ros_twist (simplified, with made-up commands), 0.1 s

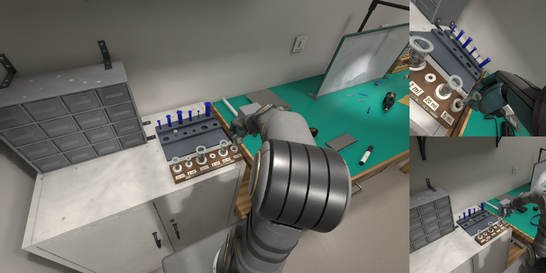R 410 -180 92, 6 -3 -100, 100 -1 6, 9, tips 13 27 105, 20 48 105, 5 49 106. Base. Head -24 46. Camera 13 126 603, 63 -28 -72, -41 -91 0

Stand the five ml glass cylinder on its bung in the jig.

twist: {linear: {x: 0.003, y: 0.002, z: -0.016}, angular: {x: -0.10, y: -0.01, z: 0.00}}
gripper: {position: 0.000}
thumb: {thumb_x: 0.000, thumb_y: 0.000, thumb_z: 0.000}
index: {index_x: 0.000, index_y: 0.000, index_z: 0.000}
middle: {middle_x: 0.000, middle_y: 0.000, middle_z: 0.000}
cmd_vel: {linear: {x: 0.000, y: 0.000}, angular: {z: 0.00}}
head: {pan: 0.00, tilt: 0.00}
